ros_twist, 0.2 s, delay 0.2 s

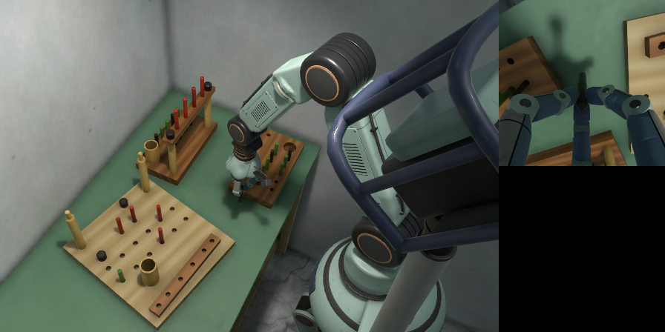R 371 -108 146, 0 1 -100, 81 59 1, 6, tips 0 -12 146, 10 6 146, -8 4 146. Camera 98 601 1207, 21 -58 -78, -90 -42 7

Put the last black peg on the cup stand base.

twist: {linear: {x: -0.090, y: -0.215, z: -0.015}, angular: {x: 0.00, y: 0.01, z: -0.10}}
gripper: {position: 0.000}
thumb: {thumb_x: 0.000, thumb_y: 0.000, thumb_z: 0.000}
index: {index_x: 0.000, index_y: 0.000, index_z: 0.000}
middle: {middle_x: 0.000, middle_y: 0.000, middle_z: 0.000}
